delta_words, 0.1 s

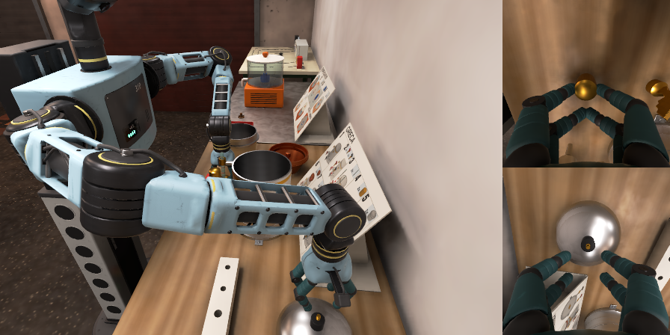R 129 513 320, 1 100 0, -100 1 -7, 41, tips 19 -29 131, 19 28 131, -19 29 131, -19 -29 131. L -108 601 837, 0 100 0, 100 0 -10, 23, tips 19 19 130, 19 -20 131, -19 -5 125, -19 5 125. Base. Camera 634, -1 55 84, 100 2 0

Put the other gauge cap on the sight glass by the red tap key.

R right 0 close 1t500500500i500500500m500500500r500500500 L right 0 close 15t500469484i500546469m500527480r500473480 B500500500
